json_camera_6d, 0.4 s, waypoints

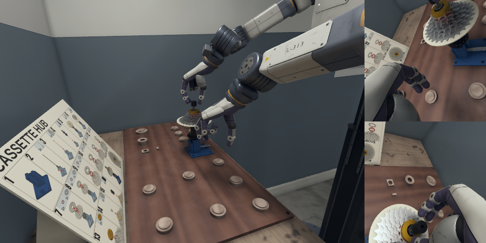R 43 -79 696, 3 94 35, -87 -15 48, 32, tips 16 23 125, 24 69 126, 7 71 126, -10 41 62, -21 40 56. L 102 54 561, 5 94 34, 85 14 -51, 61, tips 15 -8 124, 24 -85 125, 6 -85 125, -10 -40 66, -21 -39 60. Base. Camera 1210, -5 -94 -34
{"right": {"position": [0.043, -0.079, 0.696], "rotation": [-0.496, 0.320, -0.807, -0.868, -0.146, 0.475], "gripper": 0.032, "thumb": [0.016, 0.023, 0.125], "index": [0.024, 0.069, 0.126], "middle": [0.007, 0.071, 0.126], "ring": [-0.010, 0.041, 0.062], "little": [-0.021, 0.040, 0.056]}, "left": {"position": [0.102, 0.054, 0.561], "rotation": [0.532, -0.311, 0.788, 0.845, 0.143, -0.515], "gripper": 0.061, "thumb": [0.015, -0.008, 0.124], "index": [0.024, -0.085, 0.125], "middle": [0.006, -0.085, 0.125], "ring": [-0.010, -0.040, 0.066], "little": [-0.021, -0.039, 0.060]}, "base": [0.000, 0.000, 0.000]}

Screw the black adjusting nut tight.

{"right": {"position": [0.054, -0.127, 0.677], "rotation": [-0.496, 0.319, -0.808, -0.868, -0.147, 0.475], "gripper": 0.051, "thumb": [0.015, 0.014, 0.125], "index": [0.024, 0.080, 0.125], "middle": [0.007, 0.080, 0.125], "ring": [-0.010, 0.041, 0.065], "little": [-0.021, 0.040, 0.059]}, "left": {"position": [0.102, 0.054, 0.560], "rotation": [0.532, -0.311, 0.788, 0.845, 0.143, -0.515], "gripper": 0.062, "thumb": [0.015, -0.008, 0.124], "index": [0.023, -0.085, 0.125], "middle": [0.006, -0.085, 0.126], "ring": [-0.010, -0.041, 0.065], "little": [-0.021, -0.039, 0.060]}, "base": [0.000, 0.000, 0.000]}
